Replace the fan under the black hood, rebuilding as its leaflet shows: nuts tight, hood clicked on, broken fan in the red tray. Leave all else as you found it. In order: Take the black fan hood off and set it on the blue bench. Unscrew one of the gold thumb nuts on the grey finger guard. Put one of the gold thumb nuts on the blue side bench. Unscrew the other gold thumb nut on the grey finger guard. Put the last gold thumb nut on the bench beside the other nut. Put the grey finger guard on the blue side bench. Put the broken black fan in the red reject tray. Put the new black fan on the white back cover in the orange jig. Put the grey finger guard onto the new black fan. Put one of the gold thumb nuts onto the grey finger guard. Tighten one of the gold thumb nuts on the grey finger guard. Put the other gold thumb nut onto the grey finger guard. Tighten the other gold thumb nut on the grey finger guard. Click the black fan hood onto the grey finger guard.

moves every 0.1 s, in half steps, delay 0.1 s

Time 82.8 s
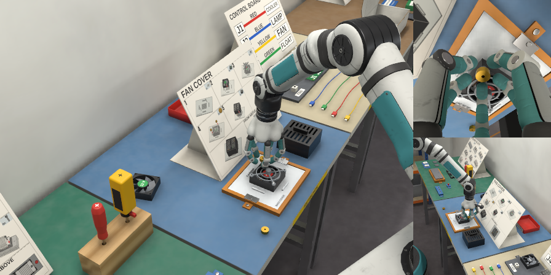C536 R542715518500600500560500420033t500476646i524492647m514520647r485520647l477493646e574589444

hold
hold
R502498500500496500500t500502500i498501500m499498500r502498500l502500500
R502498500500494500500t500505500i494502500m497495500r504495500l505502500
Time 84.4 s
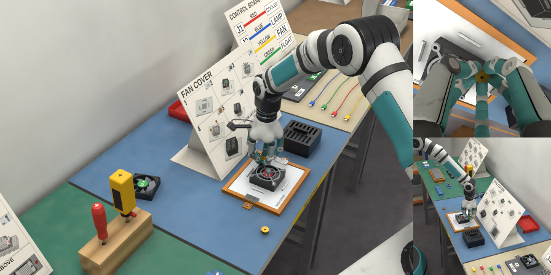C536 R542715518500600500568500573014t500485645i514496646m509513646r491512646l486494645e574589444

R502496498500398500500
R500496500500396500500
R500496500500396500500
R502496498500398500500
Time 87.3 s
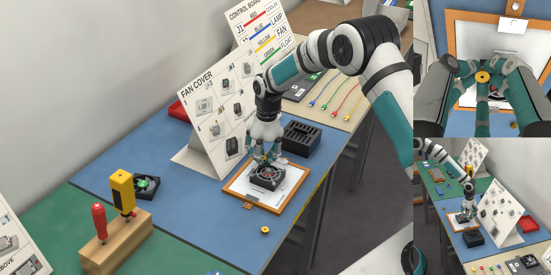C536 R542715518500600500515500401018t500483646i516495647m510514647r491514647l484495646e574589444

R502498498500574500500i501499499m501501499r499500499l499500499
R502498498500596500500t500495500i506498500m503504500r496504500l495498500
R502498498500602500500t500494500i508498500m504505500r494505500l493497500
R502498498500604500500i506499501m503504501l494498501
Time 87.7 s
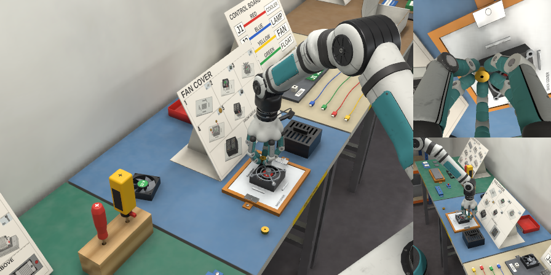C536 R542715518500600500450500413027t500478646i521493646m513517646r488517646l480494645e574589444

R500498498500604500500t500498501i502499501r498503501l497499501
R500498498500604500500
R500498498500602500500
R502498500500602500500
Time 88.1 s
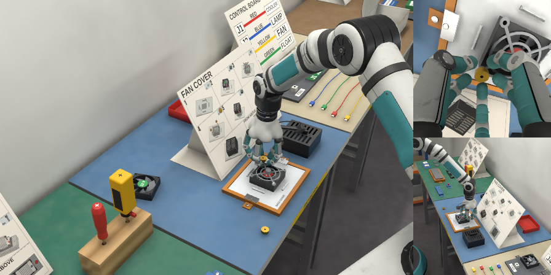C536 R542715518500600500406500466032t500476647i523492647m514519647r486520647l477493646e574589444

R502498500500604500500
R502498498500604500500
R500498498500602500500t500499500
R500498498500602500500
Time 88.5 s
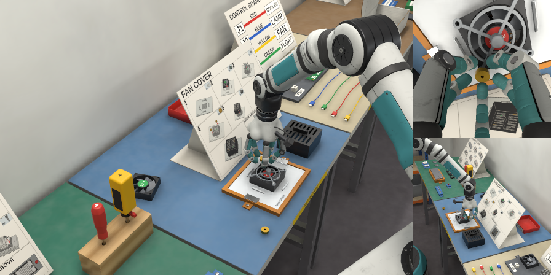C536 R542715518500600500410500543032t500476647i523492647m514519647r486520647l477493646e574589444

R502498498500604500500
R502498498500604500500
R502498498500604500500
R502498498502604500500
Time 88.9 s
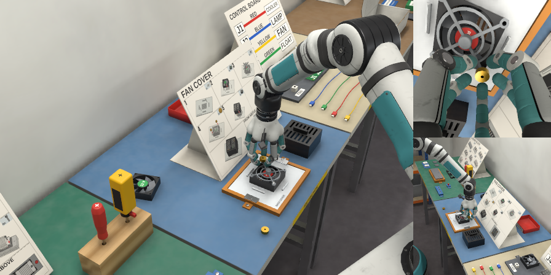C536 R542715518500600500468500595033t500475647i523492647m514519647r486520647l477493646e574589444

R502498500502602500500
R500498500500602502500
R500498498500604502500
R502498498500604500500
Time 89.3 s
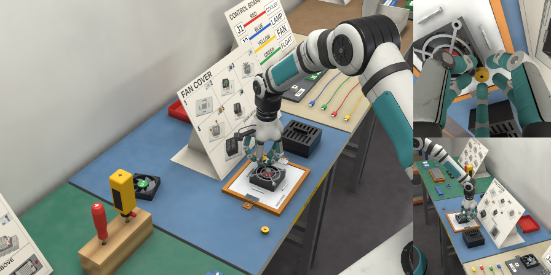C536 R542715518500600500545500589033t500475647i523492647m514519647r486520647l477493646e574589444

R502498498500602500500
R500498498500602500500
R500498498500604500500
R502498498500604500500
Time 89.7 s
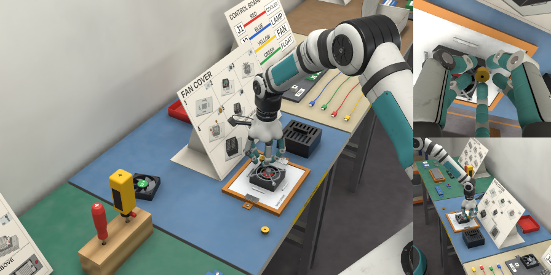C536 R542715518500600500595500531033t500475647i523492647m514519647r486520647l477493646e574589444

R502498498500584500500
R502498498502542500500
hold
hold
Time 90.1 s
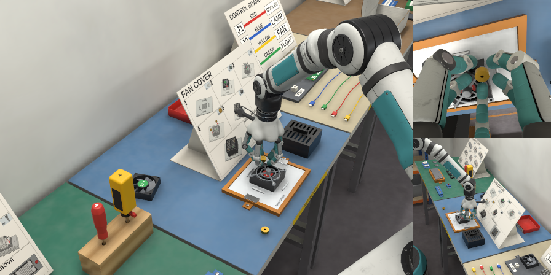C536 R542715518500600500598500483033t500475647i523492647m514519647r486520647l477493646e574589444

R500498500
R500498500500498500500t500504500i496502500m498498500r502497500l503501500
R500498500500496500500t500507500i495502500m497496500r504494500l506502500
R500498498500494500500t500506500i494502500m497496500r503495500l509503500
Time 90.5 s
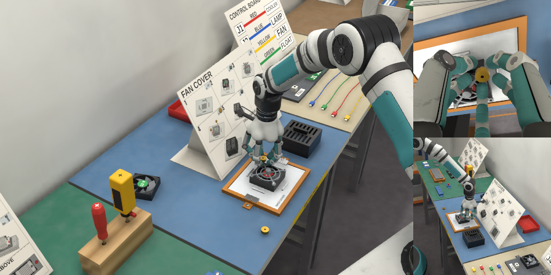C536 R542715518500600500599500484027t500479647i520493647m513518647r487518647l479493647e574589444

R502498498500490500500t500506500i494502500m497496500r504495500l505501500
R502498498500470500500t500505500i494502500m497496500r503495500l505501500
R502498500500434500500t500501499i498501499m499498499r502498499l502501499
R502498498500406500500t500504497i494502496m497495497r504495496l506503497
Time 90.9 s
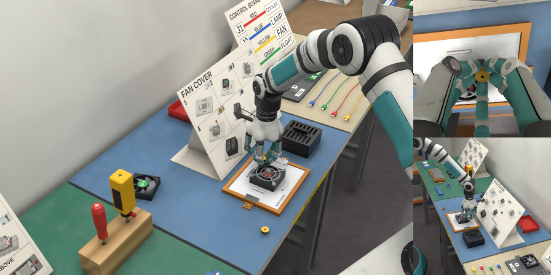C536 R542715518500600500599500512018t500483647i516495648m510514647r489514648l484495647e574589444

R502498498500398500500t500507495i490503493m495492494r508491492l511504493
R502498500500398500500t500509495i487504492m493490493r509489492l512505492
R500496500500396500500l512505492
R500496498500396500500l512504493
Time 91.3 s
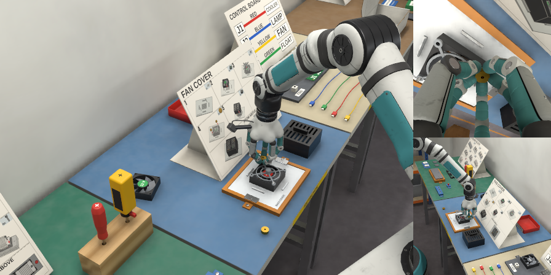C536 R542715518500600500569500572016t500484646i515495646m509513646r490513646l486495646e574589444

R500496498500396500500
R500496498500396500500
R502496500500398500500
R502496500500398500500
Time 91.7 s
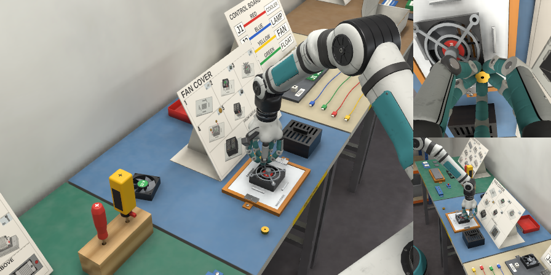C536 R542715518500600500497500600016t500485646i515495646m509513646r490513646l486495646e574589444

R500496500500396500500
R500496498500396500500
R500496498500396500500
R500496498500396500500
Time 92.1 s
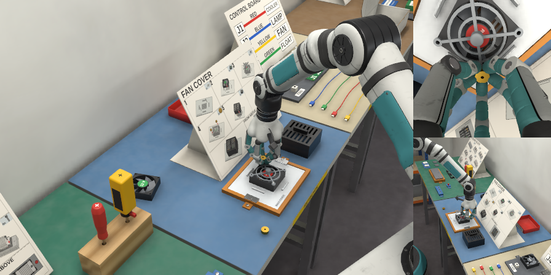C536 R542715518500600500427500568016t500485646i514495646m509513646r490513646l486495646e574589444

R500496498500398500500
R500496498500398500500
R500496498500396500500
R500496498500396500500
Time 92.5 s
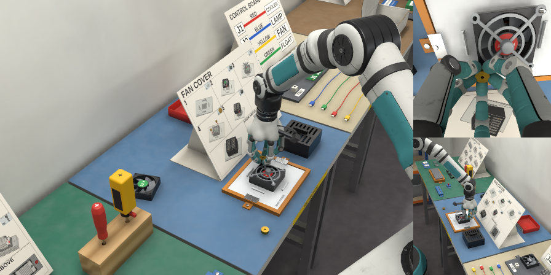C536 R542715518500600500401500485016t500485646i514495646m509513646r490513646l486495646e574589444

R500496498500396500500
R502498498500396500500
R502500498502398500500
R502498498502398500500
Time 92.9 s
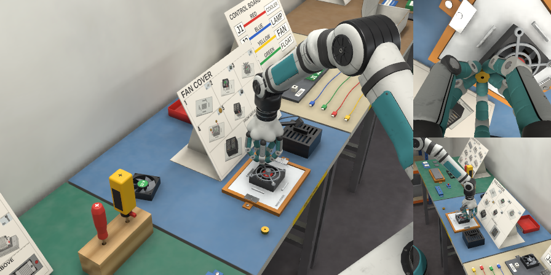C536 R542715518500600500434500425016t500485646i514494646m510513646r490513646l486496646e574589444

R502498498500396500500
R502498498500396500500
R502496498500410500500
R502492498500450500500
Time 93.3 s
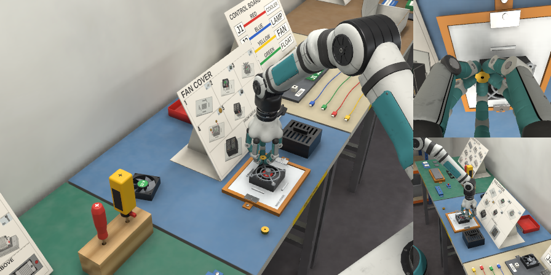C536 R542715518500600500505500400016t500485646i514494646m510513646r490513646l486496646e574589444

R500490498
R500494498500498500500
hold
hold
